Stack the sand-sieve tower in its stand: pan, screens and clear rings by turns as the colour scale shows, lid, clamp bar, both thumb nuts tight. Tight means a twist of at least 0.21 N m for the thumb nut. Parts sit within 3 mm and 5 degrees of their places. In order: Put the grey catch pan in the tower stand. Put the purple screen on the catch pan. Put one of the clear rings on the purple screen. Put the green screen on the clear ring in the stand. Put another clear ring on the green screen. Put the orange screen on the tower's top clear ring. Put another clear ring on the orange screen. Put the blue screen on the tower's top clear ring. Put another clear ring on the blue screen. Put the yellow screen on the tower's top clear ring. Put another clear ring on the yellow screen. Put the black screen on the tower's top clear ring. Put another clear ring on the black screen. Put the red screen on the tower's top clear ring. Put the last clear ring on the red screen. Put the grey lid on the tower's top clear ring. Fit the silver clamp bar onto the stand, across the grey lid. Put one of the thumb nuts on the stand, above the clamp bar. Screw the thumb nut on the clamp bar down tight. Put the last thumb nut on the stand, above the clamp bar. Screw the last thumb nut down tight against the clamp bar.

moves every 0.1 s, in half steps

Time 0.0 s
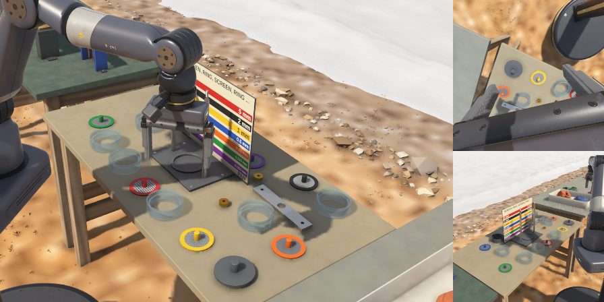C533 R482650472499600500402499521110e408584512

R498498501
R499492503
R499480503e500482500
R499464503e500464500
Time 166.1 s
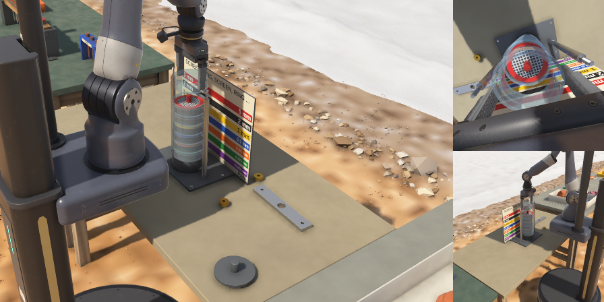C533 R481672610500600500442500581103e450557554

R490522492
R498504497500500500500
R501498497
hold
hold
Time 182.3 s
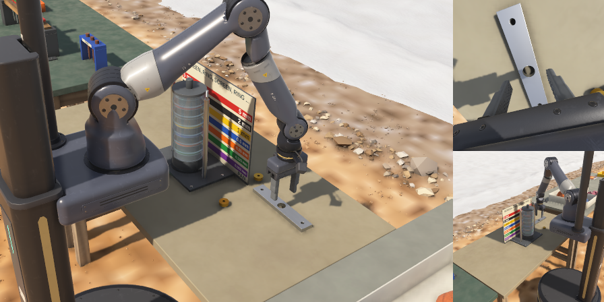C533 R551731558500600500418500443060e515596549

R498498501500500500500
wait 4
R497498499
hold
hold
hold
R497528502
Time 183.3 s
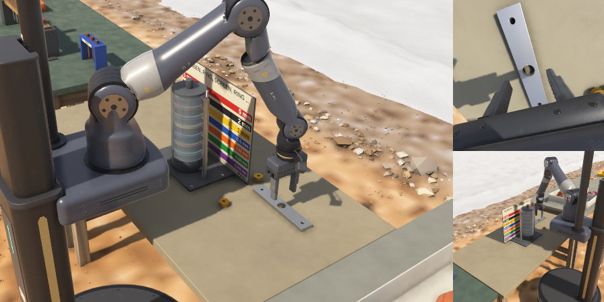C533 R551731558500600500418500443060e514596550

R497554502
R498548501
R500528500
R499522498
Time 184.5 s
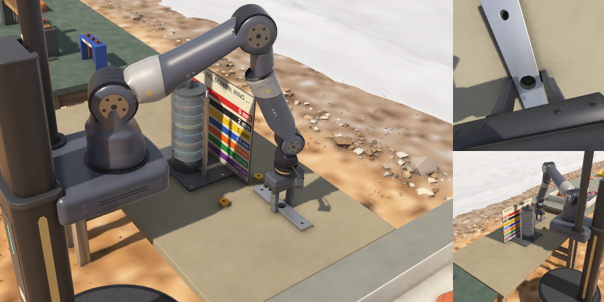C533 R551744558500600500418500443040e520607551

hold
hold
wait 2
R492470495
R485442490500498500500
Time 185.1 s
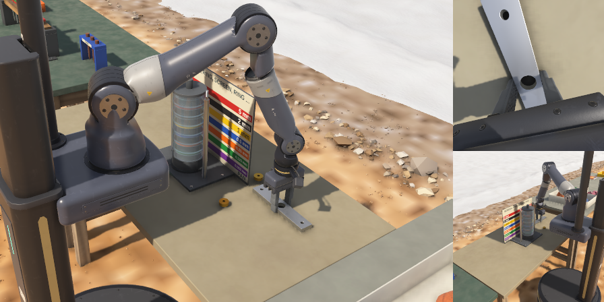C533 R550742558500600500418500443040e519605551

R465424481500494500500
R446418476500492500500
R430418484500490500500
R421424496500490500500
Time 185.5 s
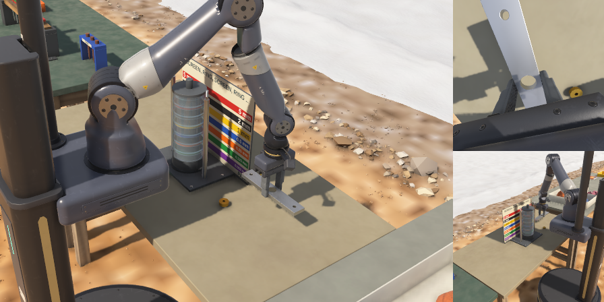C533 R540725554500600500421500439040e509588547

R415428506500492500500
R414430512500494500500
R413432514501494502500
R414430516501492502500
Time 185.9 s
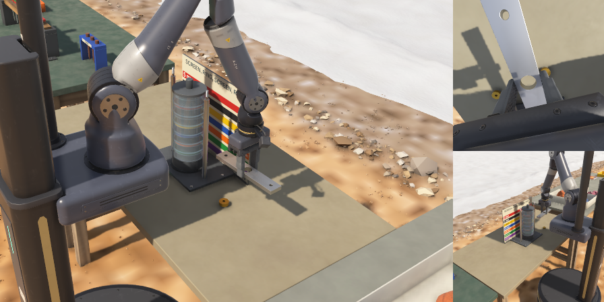C533 R521710556500600500425501434040e492572548

R413430519500492500500
R416432522500494500500
R419432527
R421430531501498502500
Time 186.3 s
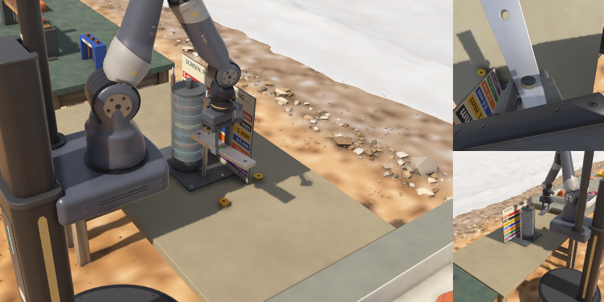C533 R503695561501600500427501431040e469560546

R421430535
R421430540
R424430545
R431430553501502502500
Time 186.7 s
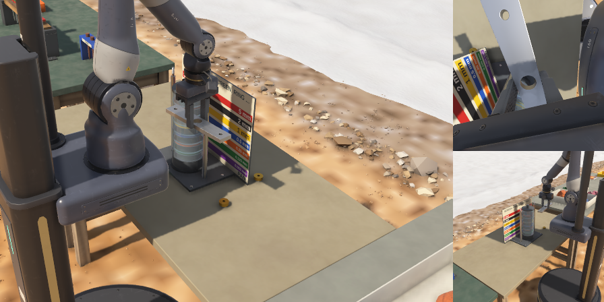C533 R486680569501600500428501431040e445554538

R441432565501506502500
R453438574501510502500
R465448579501514502500
R475456575501514502500
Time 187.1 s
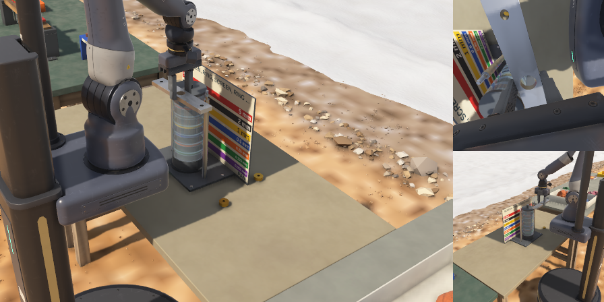C533 R475667584501600500423501436040e437554531

R482466564501512502500
R488474551501510502500
R496486528501506502500
hold
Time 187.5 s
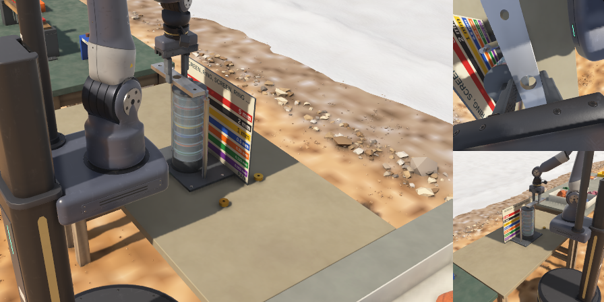C533 R472662595500600500419500441040e439554534

R500498500
hold
R503498501
R511498514
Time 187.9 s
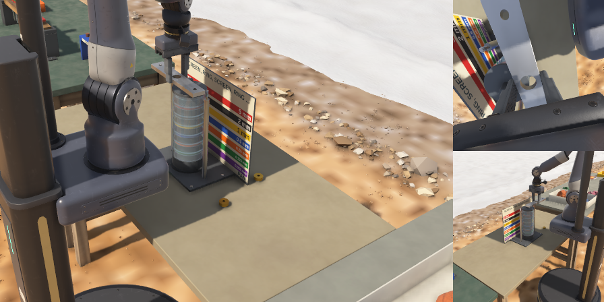C533 R472662595500600500419500441040e440554534

R518500531
R523502542
R526502543
R523502540
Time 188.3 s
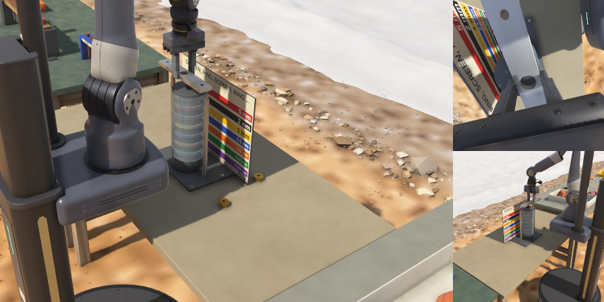C533 R477663604500600500419500441040e444554543

R520504534
R514506524
R508508514
R504508507
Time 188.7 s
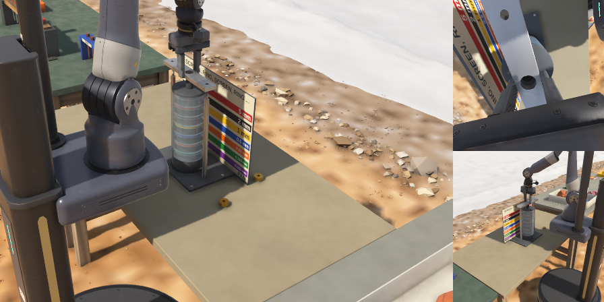C533 R480665609500600500419500441040e448556549

R501510502
R501512497
R501512497
R501508497
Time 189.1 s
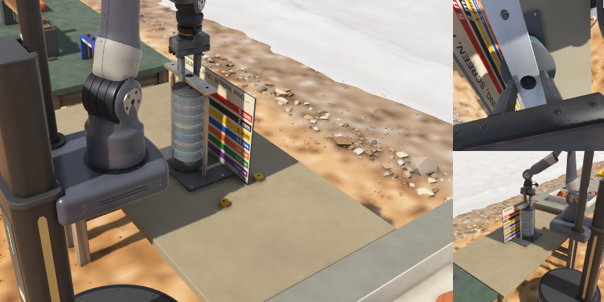C533 R480668609500600500419500441040e449556551

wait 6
R501498497
hold
hold
R502510499
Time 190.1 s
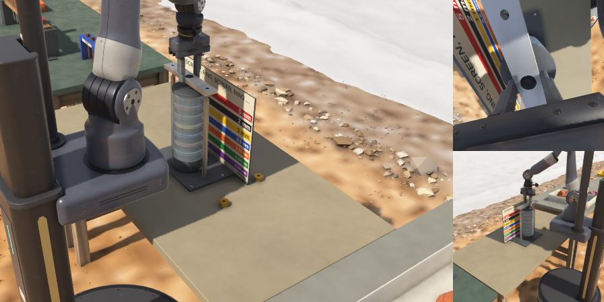C533 R480668609500600500419500441040e449556551

R502522499
R501526497
R501520497
R501512497
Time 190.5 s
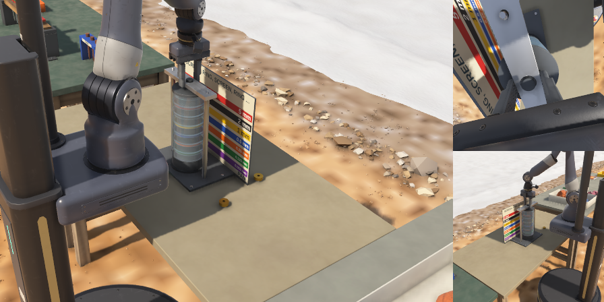C533 R480672609500600500419500441040e450557554

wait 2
R501508497
R502504499
R502504496
R503504493
R501504495
